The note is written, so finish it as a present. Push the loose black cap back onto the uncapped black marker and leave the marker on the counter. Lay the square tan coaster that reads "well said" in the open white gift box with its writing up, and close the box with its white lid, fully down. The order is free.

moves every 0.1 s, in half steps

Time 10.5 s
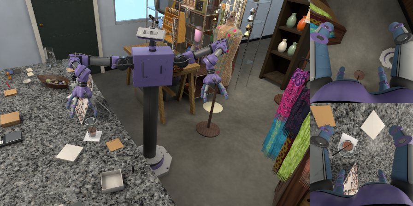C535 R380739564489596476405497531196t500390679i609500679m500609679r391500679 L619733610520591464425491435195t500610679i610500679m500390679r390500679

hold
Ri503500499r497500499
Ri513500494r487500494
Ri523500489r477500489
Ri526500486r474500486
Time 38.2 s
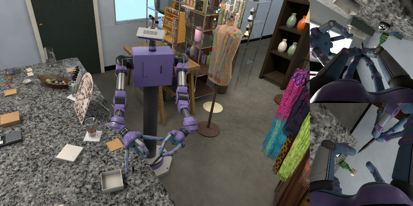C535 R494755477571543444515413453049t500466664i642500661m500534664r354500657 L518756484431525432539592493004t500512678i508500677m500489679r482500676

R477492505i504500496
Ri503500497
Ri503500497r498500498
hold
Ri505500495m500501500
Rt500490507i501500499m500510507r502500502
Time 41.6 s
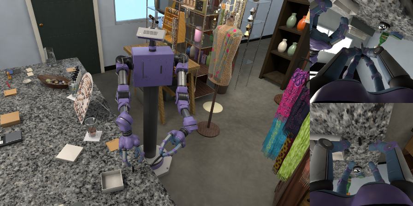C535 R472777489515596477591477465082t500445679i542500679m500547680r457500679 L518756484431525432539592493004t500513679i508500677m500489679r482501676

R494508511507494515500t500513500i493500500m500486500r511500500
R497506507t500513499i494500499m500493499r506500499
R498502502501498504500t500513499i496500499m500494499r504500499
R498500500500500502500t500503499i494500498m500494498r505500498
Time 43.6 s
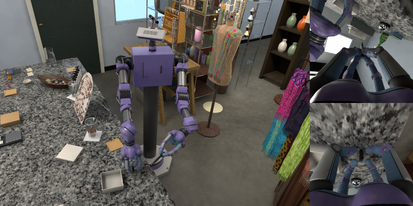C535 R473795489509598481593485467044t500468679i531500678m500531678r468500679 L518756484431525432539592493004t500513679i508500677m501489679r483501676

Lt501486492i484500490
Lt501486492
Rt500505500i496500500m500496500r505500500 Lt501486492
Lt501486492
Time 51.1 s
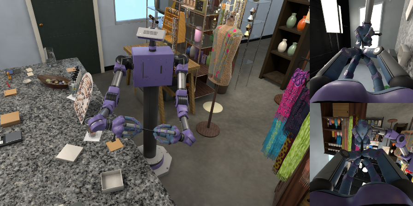C535 R482740520593530520502441580008t500488678i515500678m500515678r488500678 L508751527411457481454571553004t500512678i508500677m500489679r482501676

Lt502486492
Lt502486492
R502500500t500514492i479498487m500482489r521499486 Lt503484491i481500488m501518489r514503492
R504502501t500515491i478498486m500480488r522499485 L498498498t503483490i480500487m501519488r515503491
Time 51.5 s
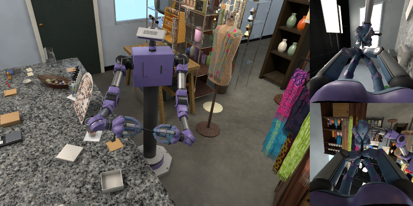C535 R482740520593530520502441580008t500488678i515500678m500515678r488500678 L508751527411457481454571553004t500512678i508500677m500489679r482501676

R509504502r523499485 L493496497t503483489i480500486m501520487r516503490
R511504504i477499486 L489494498t503483489
R511504504 L489494498t503484490
R515506503 L485492497t503484490
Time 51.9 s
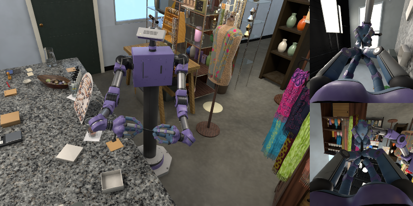C535 R483740520593530520502441581007t500488678i515499678m500515678r488500678 L507750526411458481454571553003t500512678i507500677m500489679r482501676

R517508503 L481490496t503484490i481500487
R517508505 Lt503484491
Ri478500486m500479487r522500486 Lt500485491m501523485r517499491
hold
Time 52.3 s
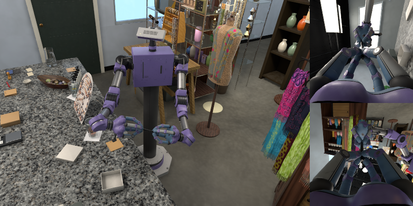C535 R483740520593530520502441581007t500488678i515500678m500515677r488500678 L507750526411458481455571553003t500512678i507501676m499489679r482500675

hold
R509506502t500513492i480500488m500481489r520500488 L490492500t500486492i483500489m501521487r515500492
R504502501t500512493i482500490m500483490r518500489 L494496501t500488493i485500490m500519488r513500493
R500500500t500511493i483500490m500484491r517500490 L500498502i486500491m501518489r512500494
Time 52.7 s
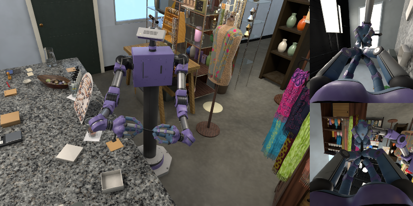C535 R483740520593530520502441581008t500488678i515500678m500515678r488500678 L507750526411458481454571553003t500512678i507500677m500489679r482500676

R496498499m500485491r516500490 L504500501t500489494i487499492r511500495
R496498499t500510494i484500491m500485492 L504502501i487500492m500517490
Rr515500491 Lt500489494i488500492m500516490r510500495
Ri485500491m500486492
Lt500490494
Lt500492495i491500494m500512493r507500496
Rt500510495 Lt500497499i497500499m500504498r503500499
Ri485500492 Lt500501500i501500500m500499500r499500500
Rr514500492 Lt500503500i503500500m500497500r497500500
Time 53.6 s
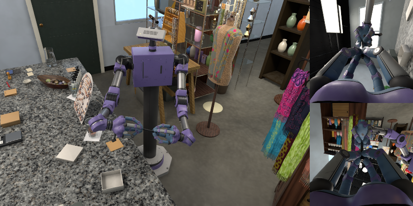C535 R483740520593530520502441580008t500488679i515500678m500516678r488500678 L508750527411457481454571553006t500513679i509500678m500487679r481500677

Lt500505499i505500499m500495499r495500499
Lt500518500i520500500m500478501r481500501
Lt500517500i521500501m500481499r483500502
Lt500512500i517500502m500487500r490500502
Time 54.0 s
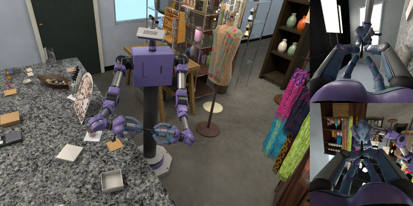C535 R482740520593530520502441580008t500488679i515500679m500515678r488500678 L508750527411457481454571553037t500528679i523500677m500472679r466500677

Lr500500502
Lr505500501
R498498498 L502500502
R483492495 L519508504
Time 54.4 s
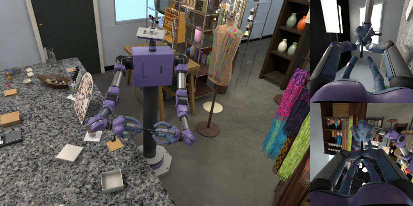C535 R482740520593530520502441580008t500488679i515500679m500515678r488500678 L508750527411457481454571553044t500532679i531500678m500468679r467500679

R466484493 L539518508r501500500
R455482489499500506500 L558528512
R456488485499500513500 L566528515
R474502483495502524500 L578524520500494500500
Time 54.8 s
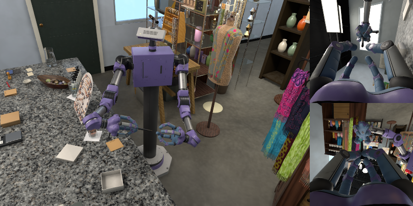C535 R474737517592533520504441581008t500488679i515500679m500515678r488500678 L519755529411458481454571553044t500532679i531500678m500468679r468500679

R495518485495502534500 L583516527500488500500
R505522487494502538500 L589510535500482500500
R505524485494502538500 L591502536500480502500
R503524485494502538500 L590502538498478502500
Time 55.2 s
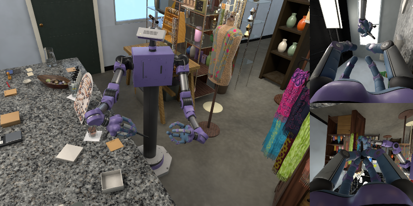C535 R473742514581556517519447583008t500488679i515500679m500515678r488500678 L538758535414458470449571548044t500532679i531500678m500468679r468500679

R503524487494502538500 L587500535498478502500
R503524487496502538500 L569502528500484500500
R503524487496502538500 L549500520498488500500
R502524489496502538500 L526500509498494502500
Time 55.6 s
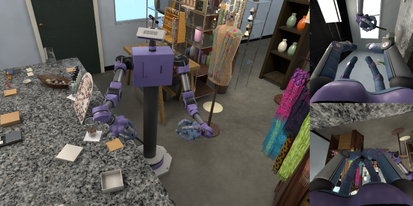C535 R473748511563576514533457584008t500488679i515500679m500515678r488500678 L553758541419458460443572541044t500532679i531500678m500468679r468500679

R500522492496502540500
R500522492496502540500
R501520494496502540500 L498500500
R499520496498504537500
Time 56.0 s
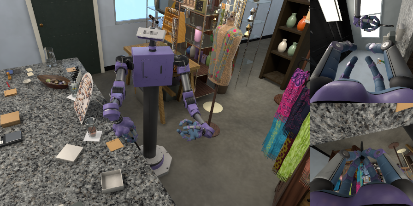C535 R472753510540591511545471584008t500488679i515500679m500515678r488500678 L554758541419457459442571540044t500532679i531500678m500468679r468500679

R498520498498504537500
R496520501498502539500
R496520503500502539500
R496518503500502539500
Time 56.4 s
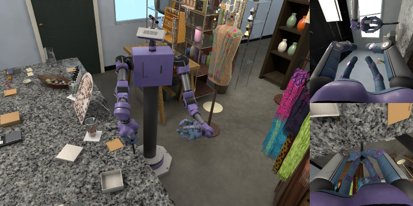C535 R470758510514599509553485583008t500488679i515500679m500515678r488500678 L554758541419457459442571540044t500532679i531500678m500468679r468500679

R495518505500504539500
R495518507498504537500
R493520508498504537500i484500491m500487493
R491522508498504537500
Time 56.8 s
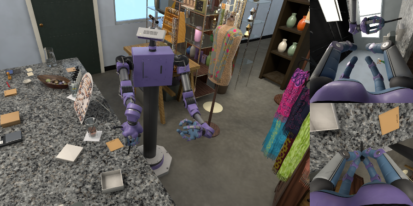C535 R468762511487599508557501582008t500488679i515500679m500515678r488500678 L554758541419457459442571540044t500532679i531500678m500468679r468500679

R492522510496504538500
R492524510494504538500
R491526508494506538500
R496528511491504537500
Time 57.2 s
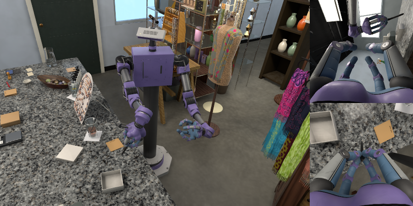C535 R465766512461592506558519579008t500488679i515500679m500516678r488500678 L554758541419457459442571540044t500532679i531500678m500468679r468500679

R503528516489502537500
R515528521487500537500
R519528525487500535500
R522536528488498531500
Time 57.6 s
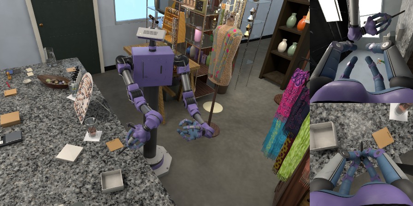C535 R466771515441581500552538577008t500488679i515500679m500516678r488500678 L554758541419457459442571540044t500532679i531500678m500468679r468500679

R519544525489498527500
R511548514493500516500
R503544505497500507500
R498528500
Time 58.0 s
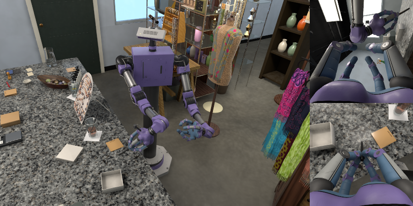C535 R469781519429571495545550574008t500488679i515500679m500516678r488500678 L554758541419457459442571540044t500532679i531500678m500468679r468500679

hold
hold
hold
R500514500t500509495i485499491m500488493r512501493
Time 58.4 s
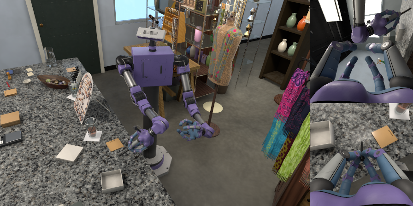C535 R469782519429570495544550574008t500488679i515500679m500516678r488500678 L554758541419457459442571540044t500532679i531500678m500468679r468500679

R500528500t500507496i487499493m500490495r510501495
R500536500t500506497i489499494m500492496r509501496
R500536500t500505497i490499495r508500496
R498536500i491499495m500493496r508500496
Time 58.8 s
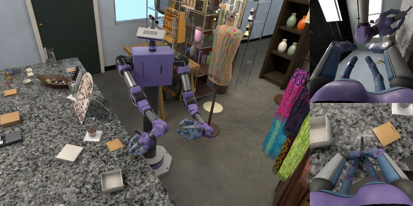C535 R469789519429570495544550574009t500488679i515500678m500517679r487501679 L554758541419457459442571540044t500532679i531500678m500468679r468500679

R498538500t500504497r508500495
R500538500t500504498i492500496m500493496r507500496
R500536500t500502499i495500498m500495497r505500497
R500528500i496500498
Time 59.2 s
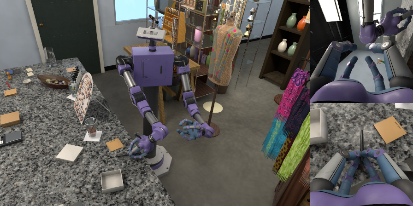C535 R469797519429570495544550574011t500488678i515500678m499519679r485501680 L554758541419457459442571540044t500532679i531500678m500468679r468500679

R500520498
Rr507500496
R500504500499500496500
R500504500m500492496r509500495
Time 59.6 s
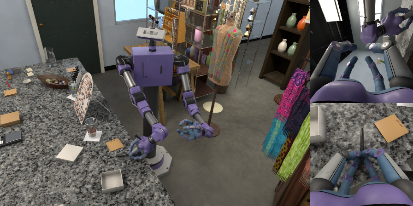C535 R469798519429571495545550574011t500488678i515500678m500519679r484501680 L554758541419457459442571540044t500532679i531500678m500468679r468500679

hold
R500504500500500500500t500502499i496500499m500494497r507500496
R500500500t500501500i499500500m500498499r502500499
R502496500t500499500i501500500m500501500r499500500
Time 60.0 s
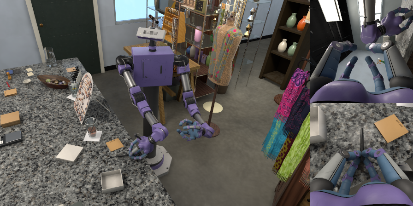C535 R469798519429570495544551574013t500487679i515500678m500519680r484500680 L554758541419457459442571540044t500532679i531500678m500468679r468500679

R506478499t500497500i503500500m500503500r497500500
R510456500t500495500i505500500m500505500r495500500
R515432501t500485500i516500500m500513499r485500499
R517424503i512500501m500509499r488500499
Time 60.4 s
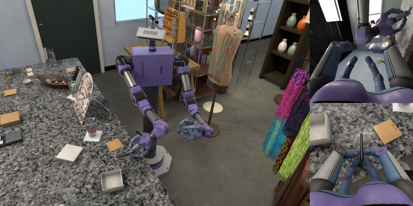C535 R471788519429571494545550574031t500477679i524500678m500527679r476500679 L554758541419457459442571540044t500532679i531500678m500468679r468500679

R516430501i508500501m500504499r492500499
R513448501
R506472501
hold
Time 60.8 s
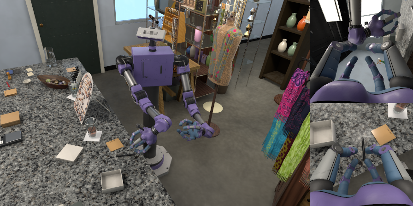C535 R473779520430571494545550574038t500471679i529500679m500529678r471500679 L554758541419457459442571540044t500532679i531500678m500468679r468500679

hold
Rr501500500
R496500499t500493500i506500500m500506500r494500500
R480500492501504494500t500481500i518500500m500518500r482500500
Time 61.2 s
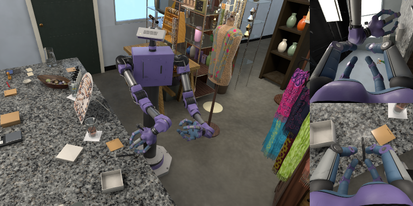C535 R473779520429571495545550574040t500470679i530500679m500530678r470500679 L554758541419457459442571540044t500532679i531500678m500468679r468500679

R457500482499510488500t500473500i529500500m500529500r471500500
R431500472498518482500t500470500i535500500m500535500r465500500
R421500472495522478500t500468501i539500500m500539500r461500500
R434496487487524484500t500466500i535500500m500535500r465500500
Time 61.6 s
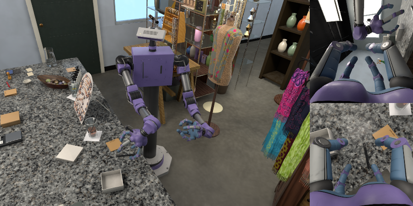C535 R459779515439579502561545565125t500429680i573500680m500573679r427500680 L554758541419457459442571540044t500532679i531500678m500468679r468500679

R463494510478522494500
R490496531472520502500i511500499
R499498543470518504500
R488498541469520500500 L500500500
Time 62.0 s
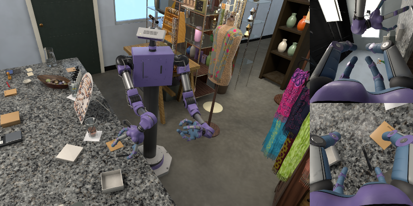C535 R456778521439579494569556546159t500411679i589500679m500589679r410500679 L554758541419457460442571540044t500532679i531500678m500468679r468500679

R474498532472522494500
R465500528474524491500
R461500529475522489500
R460502533475522489500
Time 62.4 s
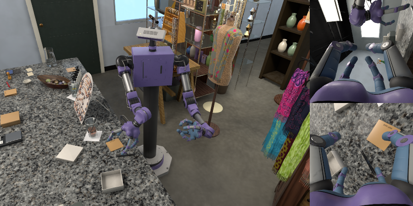C535 R449778527444582487579557522160t500410679i590500679m500590679r410500679 L554758541419457460442571540044t500532679i531500678m500468679r468500679

R456504536473522487500
R451506537472520485500
R444506534474520485500
R436506528476520483500
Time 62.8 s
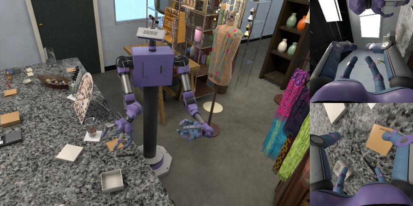C535 R438779534451584478587550498160t500410679i590500679m500590679r410500679 L554758541419457460442571540044t500532679i531500678m500468679r468500679

R440504527476520483500
R466504542477522486500
R498504558480522492500
R518504556485518497500
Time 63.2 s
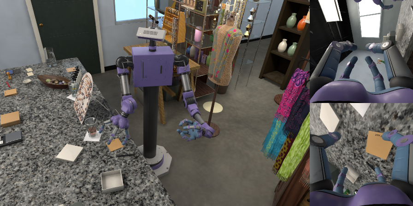C535 R433780543455584470589540477160t500410679i590500679m500590679r410500679 L554758541419457460442571540044t500532679i531500678m500468679r468500679

R517504541492514500500
R513502522496510501500
R508502511
hold
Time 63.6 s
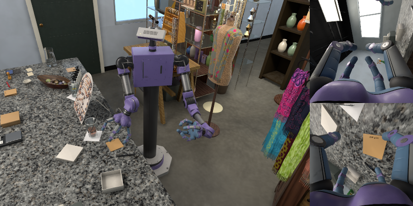C535 R435780548453583470587539471160t500410679i590500679m500590679r410500679 L554758541419457460442571540044t500532679i531500678m500468679r468500679

hold
hold
R495514495
R488528492
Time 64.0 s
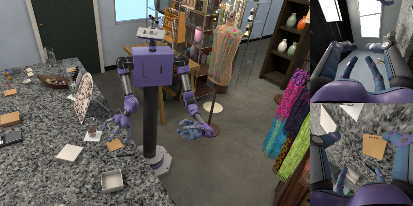C535 R435781548453583470587539471160t500410679i590500679m500590679r410500679 L554758541419457459442571540044t500532679i531500678m500468679r468500679

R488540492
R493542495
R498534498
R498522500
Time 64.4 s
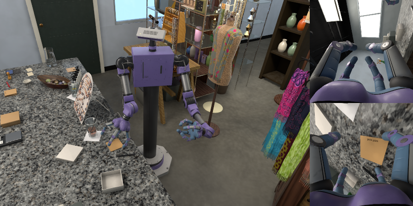C535 R433789546452583470587540471160t500410679i590500679m500590679r410500679 L554758541419457459442571540044t500532679i531500678m500468679r468500679

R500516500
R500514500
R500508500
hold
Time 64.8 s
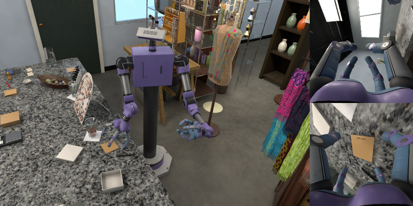C535 R433791547453583471587539471159t500410679i589500679m499589679r410500679 L554758541419457459442571540044t500532679i531500678m500468679r468500679

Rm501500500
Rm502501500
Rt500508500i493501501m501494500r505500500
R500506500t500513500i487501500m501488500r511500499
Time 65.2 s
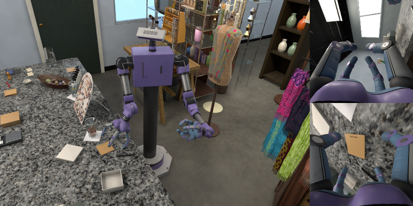C535 R433792546453583471587539471153t500415679i586500679m500587679r412500679 L554758541419457459442571540044t500532679i531500678m500468679r468500679

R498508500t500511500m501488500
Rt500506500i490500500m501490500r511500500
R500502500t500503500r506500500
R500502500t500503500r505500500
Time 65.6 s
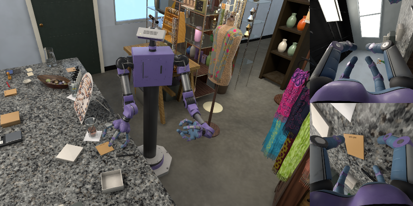C535 R433793547453583470587539471133t500423679i575500679m500575679r424500679 L554758541419457459442571540044t500532679i531500678m500468679r468500679

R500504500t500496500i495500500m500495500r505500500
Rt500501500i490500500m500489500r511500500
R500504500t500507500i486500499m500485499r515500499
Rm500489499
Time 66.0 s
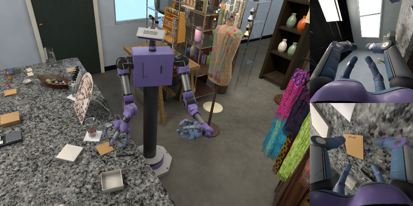C535 R433793547453583470587539471116t500428679i563500678m500563678r436500678 L554758541419457459442571540044t500532679i531500678m500468679r468500679

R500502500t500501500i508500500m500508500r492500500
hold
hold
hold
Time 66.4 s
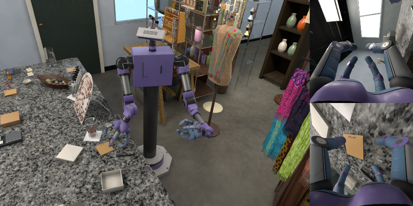C535 R433793546453583470587539471125t500427679i571499679m500571678r427500678 L554758541419457459442571540044t500532679i531500678m500468679r468500679

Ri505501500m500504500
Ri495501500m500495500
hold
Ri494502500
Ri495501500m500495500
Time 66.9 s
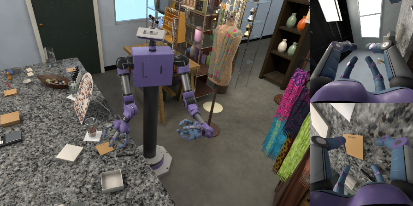C535 R433794546453583470587540471121t500427679i566501679m500567678r426500678 L554758541419457459442571540044t500532679i531500678m500468679r468500679

Ri497500500m500497500
Ri499499500m500499500
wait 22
R493482495t500491500i518500500m500518500r491500500
R486464491498500502500t500484500i526500500m500525500r484500500
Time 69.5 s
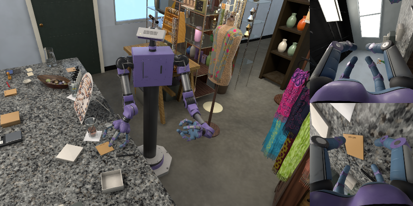C535 R433792546452583470587540471124t500425679i567500679m500568679r425500679 L554758541419457459442571540044t500532679i531500678m500468679r468500679

R481462488494498509500m500522500
R477474488488498519500
R475484489484498522500
R475486489485496524500i501500500
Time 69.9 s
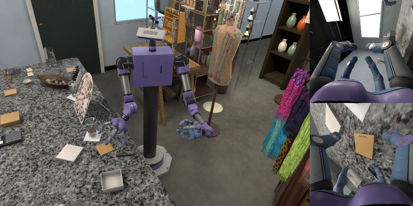C535 R428786543445575464583546469159t500411679i590500679m500589679r411500679 L554758541419457459442571540044t500532679i531500678m500468679r468500679

R475486487485496524500
R475488489485496524500
R480490490486496519500
R484492493491498514500
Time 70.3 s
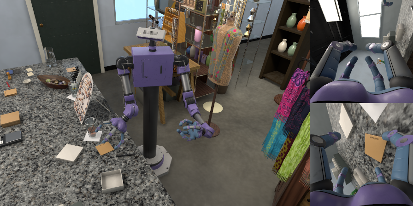C535 R422783541435562455576556466159t500411679i590500679m500590679r411500678 L554758541419457459442571540044t500532679i531500678m500468679r468500679

R491494496494498509500
R496498499
hold
hold
hold
